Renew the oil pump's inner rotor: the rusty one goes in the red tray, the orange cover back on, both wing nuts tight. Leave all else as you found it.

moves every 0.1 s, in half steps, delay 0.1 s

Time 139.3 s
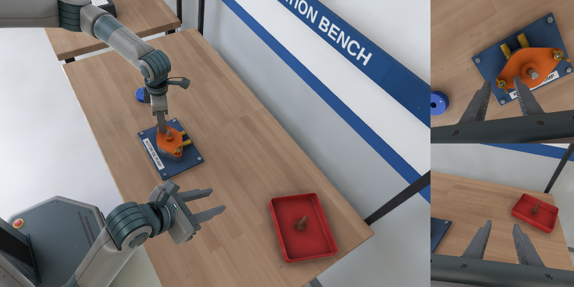C555 R515682332567558547558500418046e419699261 L469712415500600501521501402049e401640466

hold
hold
hold
hold
L497498501500500500460
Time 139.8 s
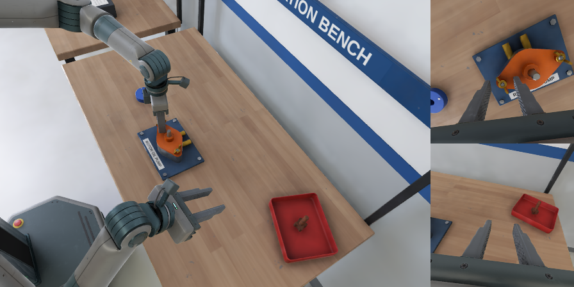C555 R515682332567558547558500418046e419699262 L469712415500600500523501403049e401640465

L497498501500500500460
L497498501500500500461
hold
L497498501500508500500
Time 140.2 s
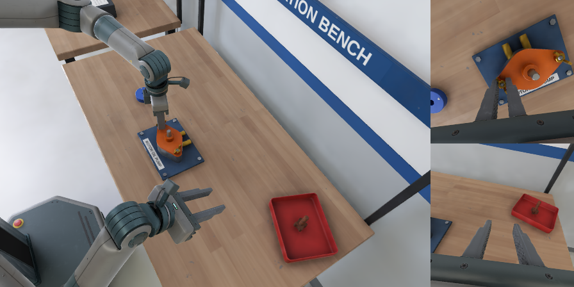C555 R515682332567558547558500418046e419699261 L469712415500600500523500403016e401640465

L497498501500546500500
L497498501500592500500
L497498501498628499500
L497498501498644499500
